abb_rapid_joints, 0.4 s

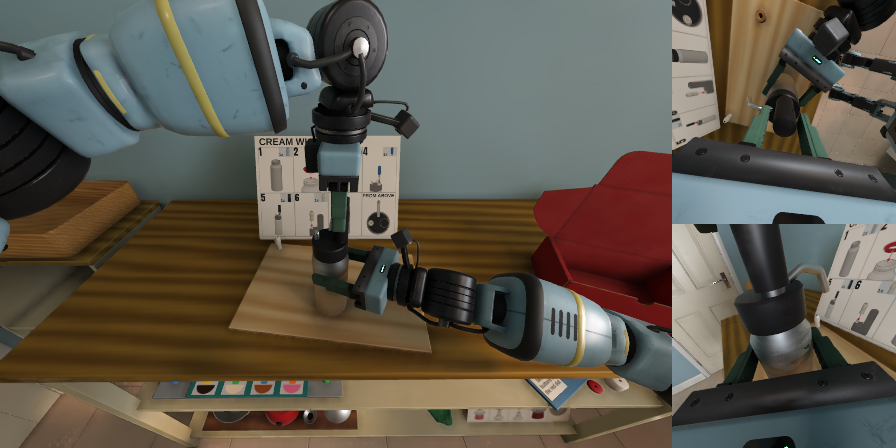R joints 87 44 -76 121 -149 16 37, 493 13 135, 43 89 -15, 90 -43 0, 68. L joints 141 9 -90 79 -68 98 -21, 490 -5 256, 1 1 -100, -100 5 -1, 39. Torso joints 405. Base. Head 0 38. Camera 201 0 463, 79 0 -61, 0 -100 0
T_ROB_R: MoveAbsJ [86.6,43.5,-76.0,121.3,-149.1,16.4,37.0], vmax, fine, tool0;
T_ROB_R: g_MoveTo 68.1;
T_ROB_L: MoveAbsJ [140.6,8.6,-90.0,79.0,-68.0,98.2,-21.1], vmax, fine, tool0;
T_ROB_L: g_MoveTo 38.7;
Set_torso [405.2];
Set_base [0.0,0.0,0.0];
Set_head [-0.1,37.9];

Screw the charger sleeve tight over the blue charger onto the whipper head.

T_ROB_R: MoveAbsJ [86.6,43.5,-75.8,121.4,-149.1,16.5,37.0], vmax, fine, tool0;
T_ROB_R: g_MoveTo 62.2;
T_ROB_L: MoveAbsJ [144.4,8.7,-95.3,79.1,-63.4,94.6,29.3], vmax, fine, tool0;
Set_torso [404.4];
